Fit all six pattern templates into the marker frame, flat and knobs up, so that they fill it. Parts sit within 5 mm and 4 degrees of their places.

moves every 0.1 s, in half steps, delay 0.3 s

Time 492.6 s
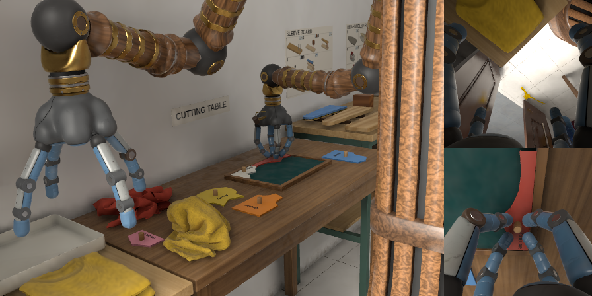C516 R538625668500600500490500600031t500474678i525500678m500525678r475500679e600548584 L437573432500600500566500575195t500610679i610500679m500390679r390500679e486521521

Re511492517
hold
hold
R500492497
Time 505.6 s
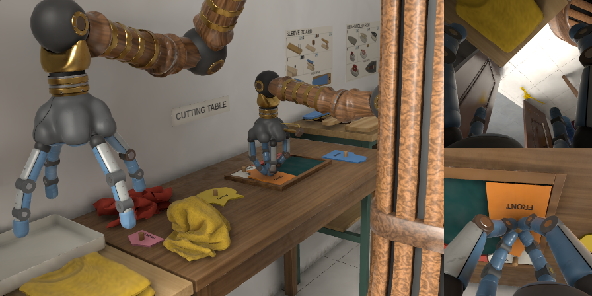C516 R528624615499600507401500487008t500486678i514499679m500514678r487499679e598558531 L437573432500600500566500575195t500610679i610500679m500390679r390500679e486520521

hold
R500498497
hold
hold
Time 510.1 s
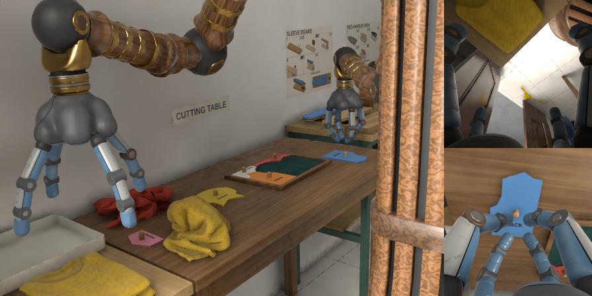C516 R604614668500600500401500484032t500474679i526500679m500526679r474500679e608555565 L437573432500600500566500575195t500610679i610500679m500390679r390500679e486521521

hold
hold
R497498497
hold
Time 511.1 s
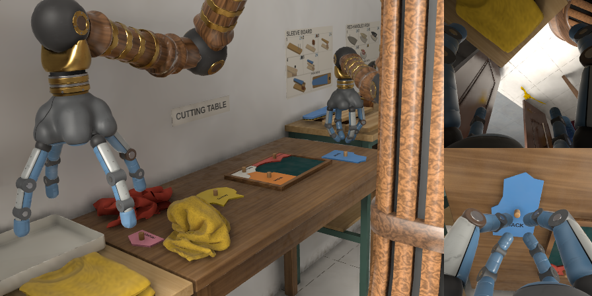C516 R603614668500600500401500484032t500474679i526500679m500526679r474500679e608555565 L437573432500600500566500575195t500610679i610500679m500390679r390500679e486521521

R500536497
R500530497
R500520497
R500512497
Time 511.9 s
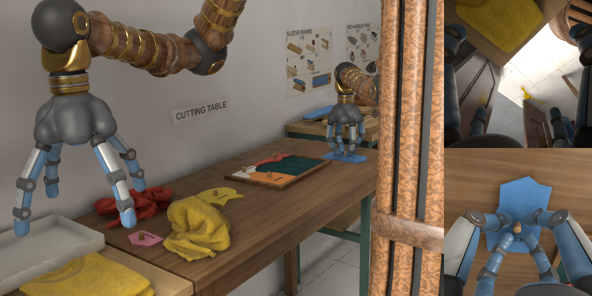C516 R604627668500600499401500483032t500474679i526500679m500526679r474500679e608555564 L437573432500600500566500575195t500610679i610500679m500390679r390500679e486521521

Rt500505500r505500500
Rt500505500i495500500m500495500r505500500
Rt500505500i495500500m500495500r505500500
Rt500505500i495500500m500495500r505500500
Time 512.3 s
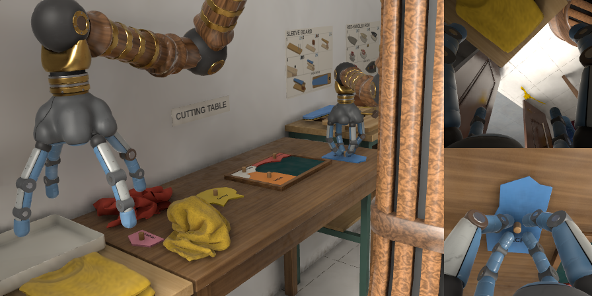C516 R604627668500600500401500483026t500478679i523500679m500523679r477500679e608555564 L437573432500600500566500575195t500610679i610500679m500390679r390500679e486521521

R500498497t500505500i494500500m500494500r506500500
Rt500505500i494500500m500494500r506500500
Ri494500500m500494500r504500500
Rt500503498i496500497m500495497r505500497
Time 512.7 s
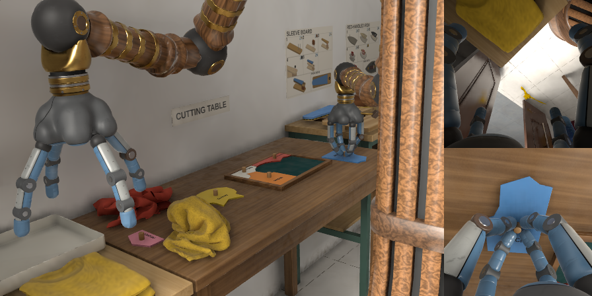C516 R604627668500600500401500483014t500484679i517500679m500517679r483500679e608555564 L437573432500600500566500575195t500610679i610500679m500390679r390500679e486521521

Rt500508495i488500492m500488492r513500492
Rt500514491i481500487m500481487r520500487
Rt500511494i485500491m500485491r516500491
hold
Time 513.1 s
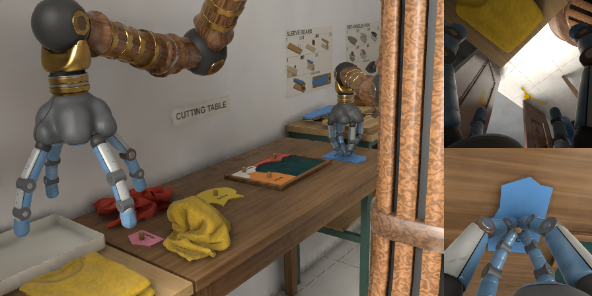C516 R604627668500600500401500483010t500485680i514500680m500515680r485500680e608555564 L437573432500600500566500575195t500610679i610500679m500390679r390500679e486521521

R500496497m499485492
R500488497
R500478497
R502464499
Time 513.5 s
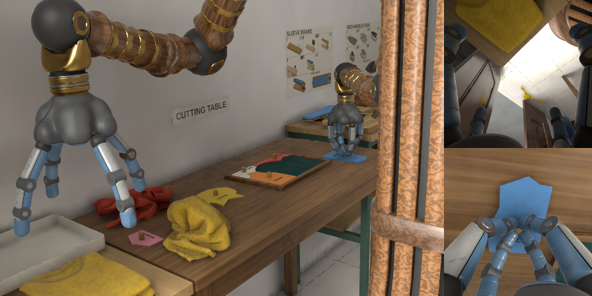C516 R604627668500600500401500483009t500486679i514500679m501514679r486500679e608555564 L437573432500600500566500575195t500610679i610500679m500390679r390500679e486521521

R502456499
R500460497t500511494i484500491m499483490r517499490
R500470497t500513492i482500489m499481488r519499488
R502484499t500514492i480500488m499479487r521499487
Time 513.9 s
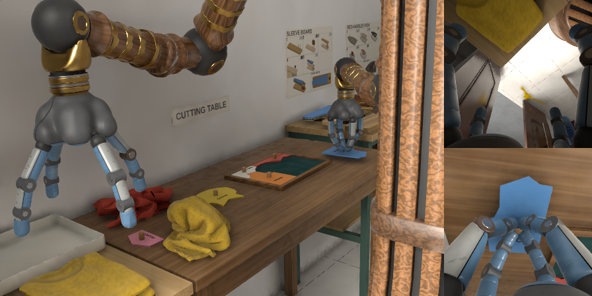C516 R604621668500600500401500483009t500487679i514500679m500514679r486500679e608555564 L437573432500600500566500575195t500610679i610500679m500390679r390500679e486521521

hold
hold
R499496498
R499496498500502500500
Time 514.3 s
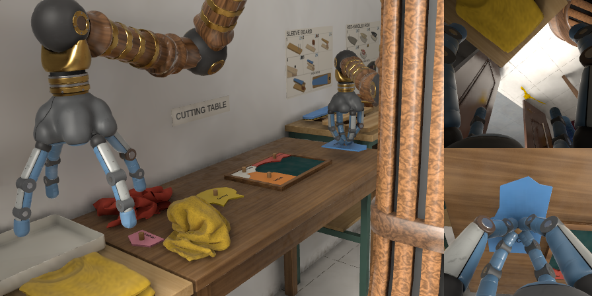C516 R604616668500600500401500483008t500487679i514500679m500514679r486500679e608555564 L437573432500600500566500575195t500610679i610500679m500390679r390500679e486521521

R497496497500506500500
R495496494501512502500
R490494495501522502500
R488492495500528500500
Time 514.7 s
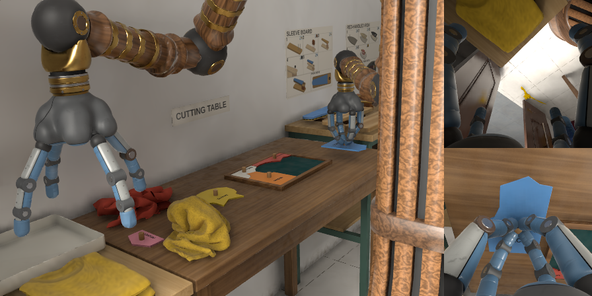C516 R604616668500600500401500484008t500487679i513500679m500514679r486500679e608555564 L437573432500600500566500575195t500610679i610500679m500390679r390500679e486521521

R485492492500532500500
R482492492500534500500
R482492492500536500500
R484492493500536500500
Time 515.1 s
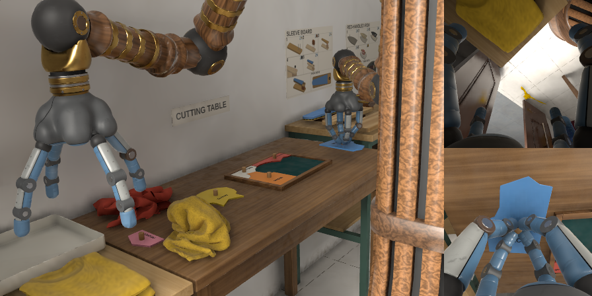C516 R601615667500600500400500502008t500487679i513500679m500514679r486500679e607555564 L437573432500600500566500575195t500610679i610500679m500390679r390500679e486521521

R484492493500536500500
R484492493500536500500
R482492492500534500500
R482492492500536500500
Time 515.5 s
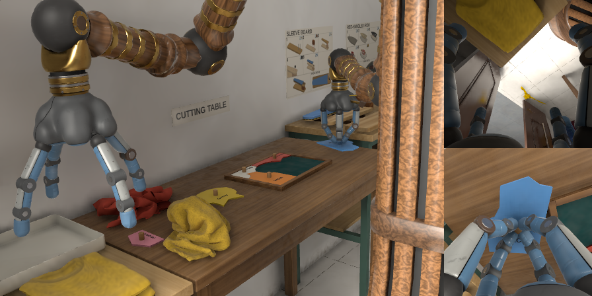C516 R597614666500600500405500530008t500487679i513500679m500514679r486500679e606555563 L437573432500600500566500575195t500610679i610500679m500390679r390500679e486521521

R484494493498536501500
R484494493498536501500
R484494493500536500500
R482494492500536500500
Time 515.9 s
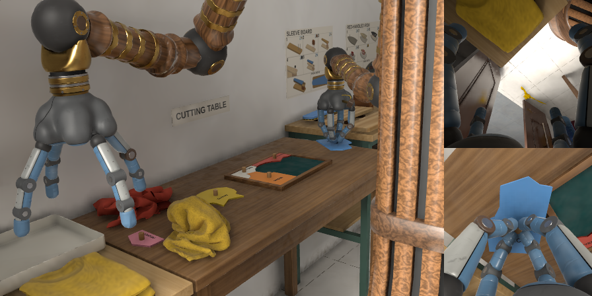C516 R594613665500600500415500553008t500487679i513500679m500514679r486500679e605555562 L437573432500600500566500575195t500610679i610500679m500390679r390500679e486521521

R482494492500534500500
R482496492500534500500
R482496492501536502500
R482496492501536502500
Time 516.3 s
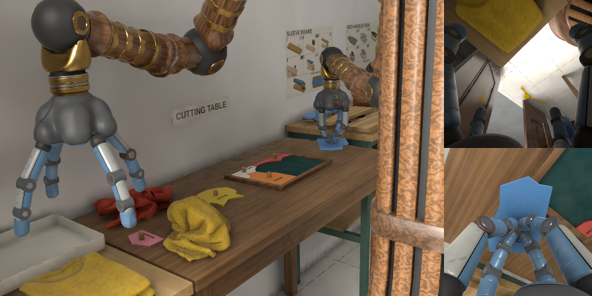C516 R590612664500600499436500577008t500487679i513500679m500514679r486500679e604555561 L437573432500600500566500575195t500610679i610500679m500390679r390500679e486521521

R482496492500536500500
R484496493500536500500
R484496493500536500500
R482498492500536500500
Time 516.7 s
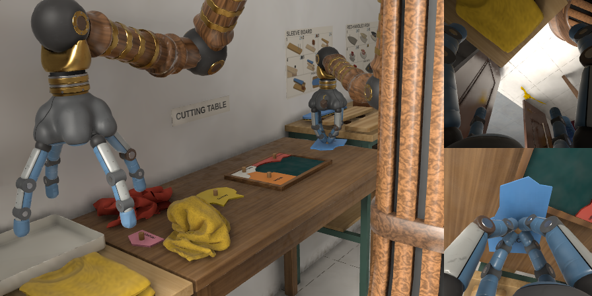C516 R586612662500600500460500591008t500487679i513500679m500514679r486500679e603556560 L437573432500600500566500575195t500610679i610500679m500390679r390500679e486521521

R482498492500536500500
R484498493500534500500
R484498493500534500500
R482498492500536500500
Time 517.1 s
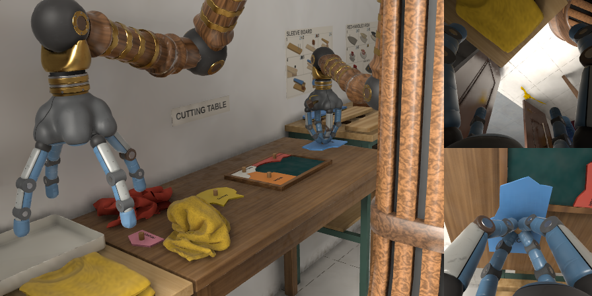C516 R582612661500600500484500599008t500487679i513500679m500514679r486500679e602556560 L437573432500600500566500575195t500610679i610500679m500390679r390500679e486521521

R482498492501536502500
R484498493501536502500
R484500493500536500500
R481500493500536500500
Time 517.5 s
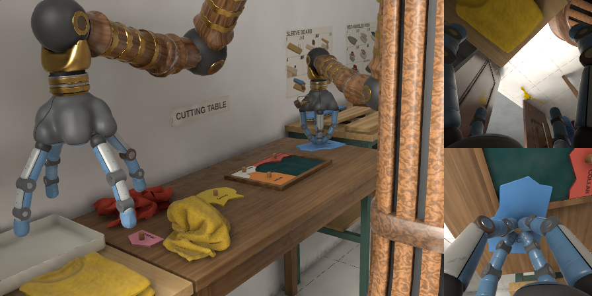C516 R577612659500600500515500599008t500487679i513500679m500514679r486500679e601556559 L437573432500600500566500575195t500610679i610500679m500390679r390500679e486521521

R482500492500536500500
R484500493500536500500
R484502493500536500500
R484502493501536502500
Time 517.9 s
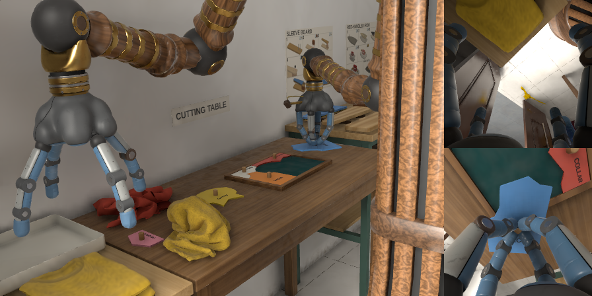C516 R573613658500600500542500591008t500487679i513500679m500514679r486500679e600556558 L437573432500600500566500575195t500610679i610500679m500390679r390500679e486521521

R482502492501534502500
R484502493500534500500
R484502493500536500500
R484502493500536500500
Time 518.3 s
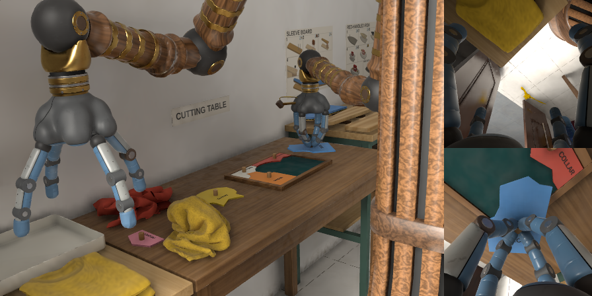C516 R569613657500600500566500575008t500487679i513500679m500514679r486500679e599556558 L437573432500600500566500575195t500610679i610500679m500390679r390500679e486521521

R484502493500536500500t500514491i481501488m498479487
R484502493501536502500
R484504493501536502500
R485504492500534500500
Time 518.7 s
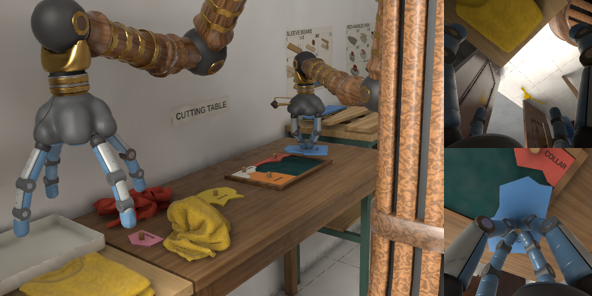C516 R565615656500600500584500554008t500487679i513500679m500514679r486500679e599556558 L437573432500600500566500575195t500610679i610500679m500390679r390500679e486521521

R486502493500530500500
R489502493500526500500
R492502494500520500500
R495500497500512500500
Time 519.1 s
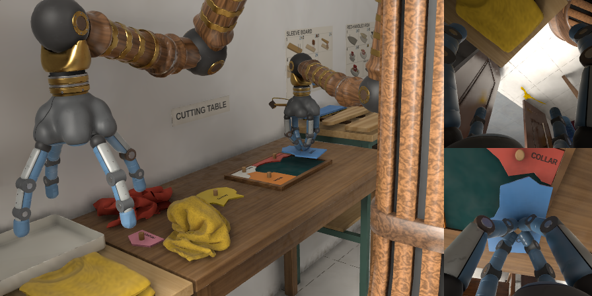C516 R562616655500600500596500529008t500487678i513500678m500514679r486500679e598556557 L437573432500600500566500575195t500610679i610500679m500390679r390500679e486521521

R497498497
R500498497501502502500
hold
hold
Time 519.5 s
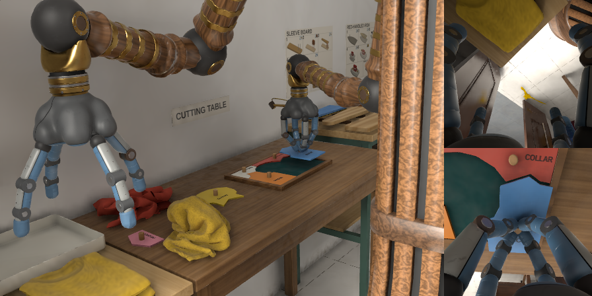C516 R560616654500600500599500516008t500487678i513500678m500514679r486500679e598556557 L437573432500600500566500575195t500610679i610500679m500390679r390500679e486521521

hold
hold
R502498499
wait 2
R502510499501500502500
R502522499504498505500
R503524497505498506500
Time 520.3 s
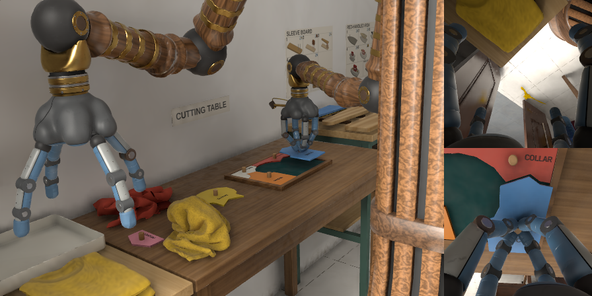C516 R560616654500600500599500515008t500487678i513500678m500514679r486500679e598556557 L437573432500600500566500575195t500610679i610500679m500390679r390500679e486521521

R503518497505500506500
R502512499
R502508499
R502506499
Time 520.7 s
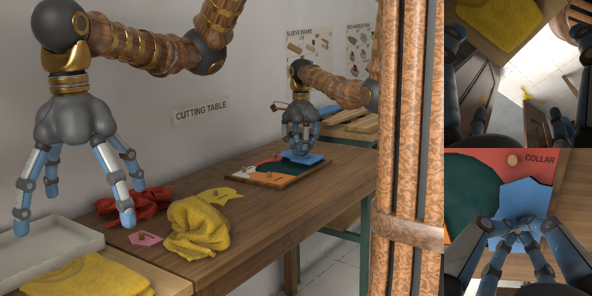C516 R560621654497600502599503516008t500487678i513500678m500514679r486500679e598557554 L437573432500600500566500575195t500610679i610500679m500390679r390500679e486521521

R502504499
R506500498
R509498498
R507500499497500497500
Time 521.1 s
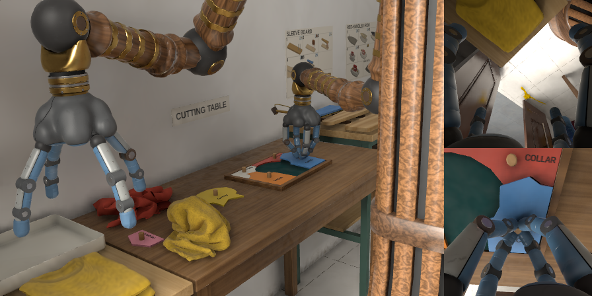C516 R560623654496600504599504516008t500487678i513500678m500514679r486500679e599557553 L437573432500600500566500575195t500610679i610500679m500390679r390500679e486521521

R503502500495500494500i481500489
R500504500495500494500
R500502500496502495500
hold
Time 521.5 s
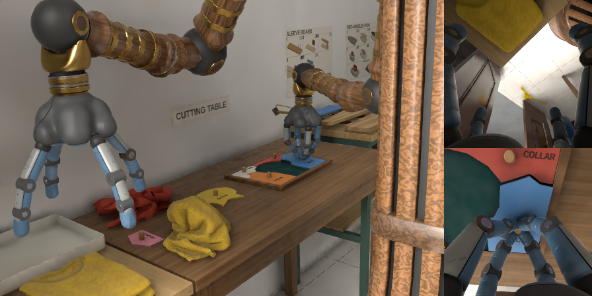C516 R561624654496600503599503516008t500487678i513500678m500514679r486500679e599557554 L437573432500600500566500575195t500610679i610500679m500390679r390500679e486521521

hold
hold
Rt500507496i490500495m499489494r511499494
Rt500499500i499500500m500499500r501500500
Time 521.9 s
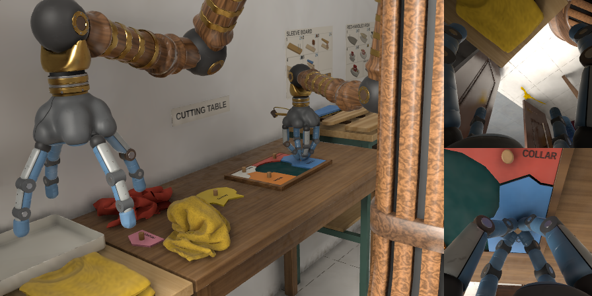C516 R561625655500600500599500515008t500487678i513500679m500514679r486500679e598556557 L437573432500600500566500575195t500610679i610500679m500390679r390500679e486521521

Ri501500500m500501500r499500500
Rt500499500i501500500m500502500r499500500
Rt500499499i502500499m500502499r498500499
Rt500498499i502500499m500503499r497500499
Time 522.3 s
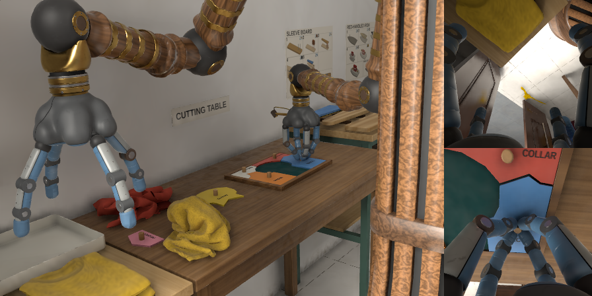C516 R561625655500600500599500515011t500485679i515499679m500515679r485500680e598556557 L437573432500600500566500575195t500610679i610500679m500390679r390500679e486521521

Rt500491499i509501499m500508500r492500499
Rt500491500i510501500m500509500r491500500
Ri508501500
hold
hold
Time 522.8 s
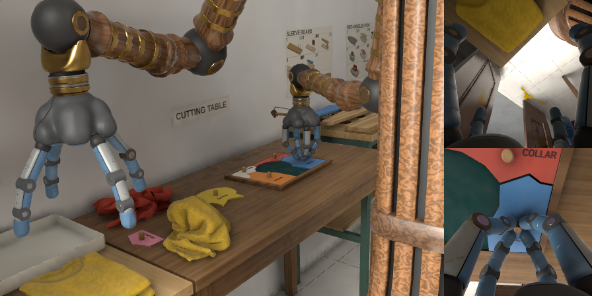C516 R561624654500600500599500515018t500481678i518499678m500519678r481500678e598556557 L437573432500600500566500575195t500610679i610500679m500390679r390500679e486521521

R502496499
R502490499
R502482499
R500472497
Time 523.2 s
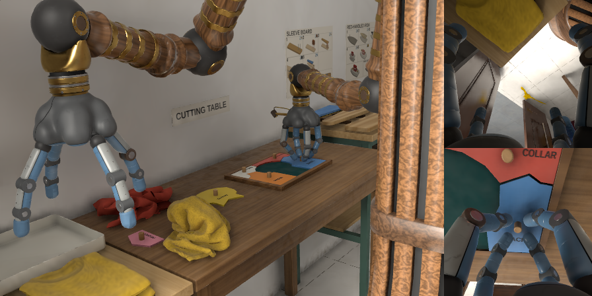C516 R561624654500600500599500515032t500474678i526500678m500525678r474500679e598556557 L437573432500600500566500575195t500610679i610500679m500390679r390500679e486521521

R500460497
R492454491500494500500
R476456478500482500500
R458466460499474498500
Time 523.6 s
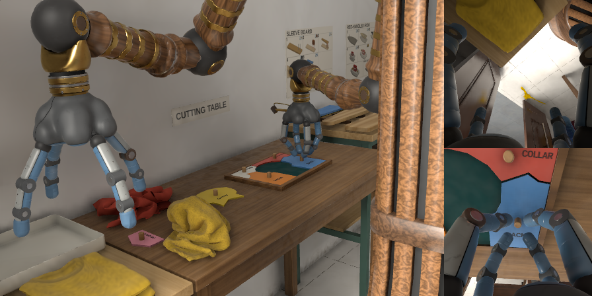C516 R561620654500600500599500515032t500474678i526500678m500526678r474500679e598556557 L437573432500600500566500575195t500610679i610500679m500390679r390500679e486521521

R441478443499468498500
R430488431500464500500
R425494427500464500500
R425496427498464501500
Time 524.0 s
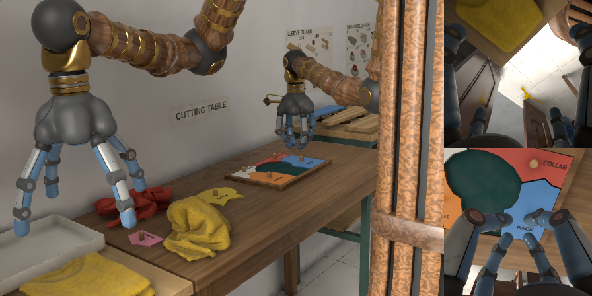C516 R554611648500600500595500530032t500474678i526500678m500526678r474500679e597557555 L437573432500600500566500575195t500610679i610500679m500390679r390500679e486521521

R424496426498464501500
R425498425498464501500
R426496426498464501500
R426496426498464501500
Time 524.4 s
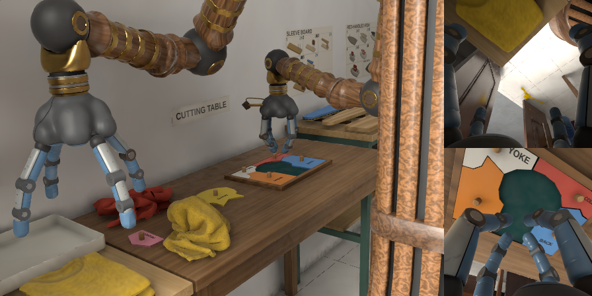C516 R538610632500600500583500556032t500474678i526500678m500526678r474500679e597557548 L437573432500600500566500575195t500610679i610500679m500390679r390500679e486521521

R426496426498464501500
R425496427500464500500
R425498427500464500500
R425498427498464501500
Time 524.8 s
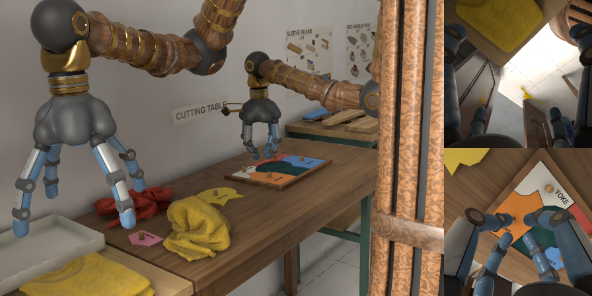C516 R523610618500600500567500574032t500474678i526500678m500526678r474500679e596558545 L437573432500600500566500575195t500610679i610500679m500390679r390500679e486521521

R426496426498464501500e481496521
R426496426500464503500
R426496429500464503500
R424496426498464501500
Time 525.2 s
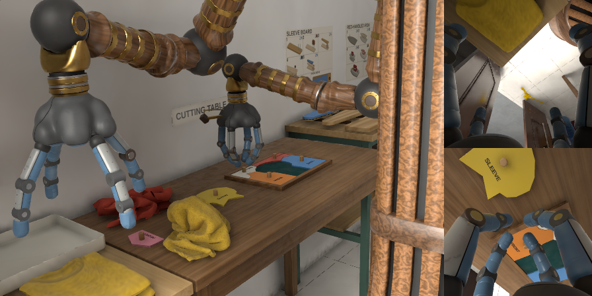C516 R506609601501600500543499590032t500474678i526500678m500526678r474500679e592557546 L437573432500600500566500575195t500610679i610500679m500390679r390500679e486521521

R428496428498464501500
R428496428497464503500
R426496429497464503500
R425494427498464501500e442478539
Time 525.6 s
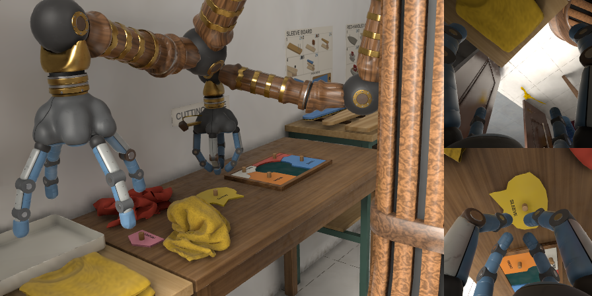C516 R486609583501600501513499599032t500474678i526500678m500526678r474500679e586556552 L437573432500600500566500575195t500610679i610500679m500390679r390500679e486521521

R425494427498464501500e436474536
R426496429497464503500e431472527
R428494428498464504500e430468520
R431494425500466503500
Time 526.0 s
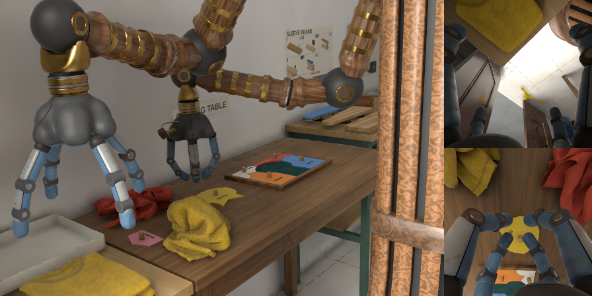C516 R469608566501600501484499599032t500474678i526500678m500526678r474500679e574552559 L436573432500600500566500575195t500610679i610500679m500390679r390500679e486521521

R434494420498466501500
R439496416497464503500
R446496415497464503500
R457500419497466503500
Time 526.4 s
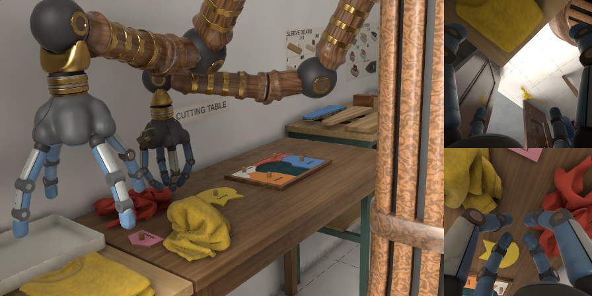C516 R455608551501600501461499592032t500474678i526500678m500526678r474500679e558545564 L436573431500600500566500575195t500610679i610500679m500390679r390500679e486520521

R469504424498470504500
R481504440498478504500
R489502457498484501500
R495500475498490501500e483488499
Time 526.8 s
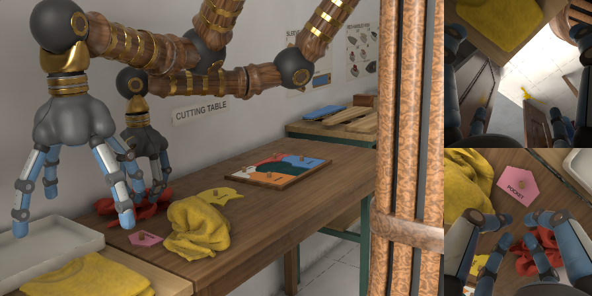C516 R442608530501600501435500576032t500474678i526500678m500526678r474500679e543537560 L436574431500600500566500575195t500610679i610500679m500390679r390500679e486520521

hold
hold
R503498500
hold
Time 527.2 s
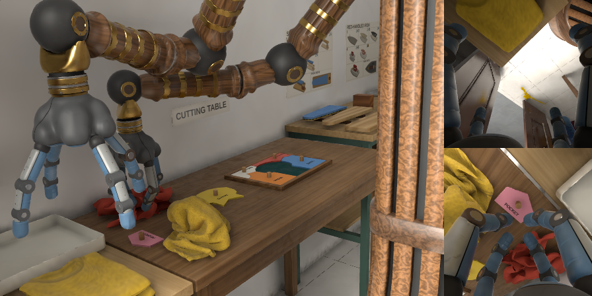C516 R439609522500600501427500569032t500474678i526500678m500526678r474500679e537534557 L436574431500600500566500575195t500610679i610500679m500390679r390500679e486520521

hold
hold
R504498502
hold
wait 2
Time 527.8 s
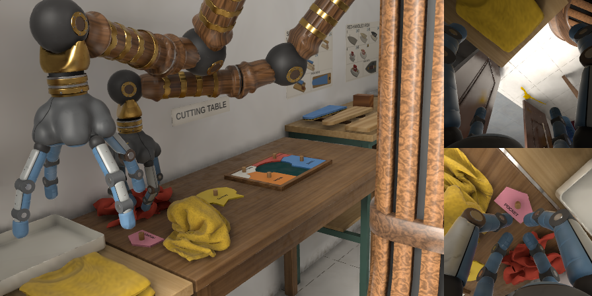C516 R439609522500600500428500569032t500474678i526500678m500526678r474500679e537534557 L436573431500600500566500575195t500610679i610500679m500390679r390500679e486520521

R503516492
R503534482
R503546479
R503552485
R503550492
